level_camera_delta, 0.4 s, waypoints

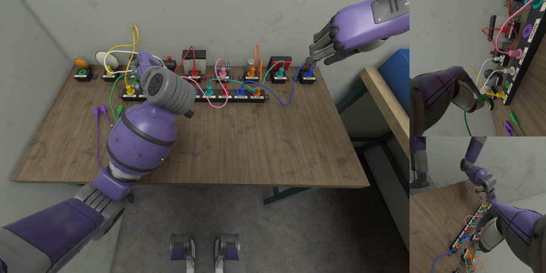R 239 235 302, -4 91 41, -99 1 -14, 14, tips 15 27 124, 15 68 126, 6 43 74, -10 40 66. L -194 346 361, -78 60 20, -10 20 -98, 2, tips 16 -35 124, 16 -58 125, 7 -45 63, -10 -43 56. Base. Head 0 62. Camera 482, 0 88 47, 100 0 0

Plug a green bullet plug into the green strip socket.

R500500500500500500499t500500500i500500500m500499500r500500500 L493539537481517509498t501481493i503517493m500500500r500500500 B500500500
